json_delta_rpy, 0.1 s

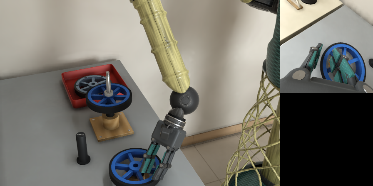R 738 -136 96, 61 5 -79, 9 -100 0, 35. Camera 1294 385 868, -58 -60 -55, -72 70 0

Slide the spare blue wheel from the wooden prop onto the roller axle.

{"arm": {"position": {"x": 0.2, "y": 0.1, "z": -5.3}}}
